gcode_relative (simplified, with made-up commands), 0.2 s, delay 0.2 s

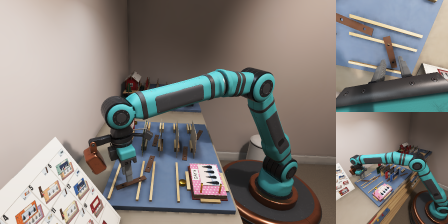R 392 -803 64, 1 10 -99, 92 38 5, 34. Base. Camera 970 -741 532, -92 10 -38, 9 99 5

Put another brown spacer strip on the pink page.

G91 G1 X-0.4 Y-0.4 Z-13.3 A-0.1 B0.5 C0.0 S33.5
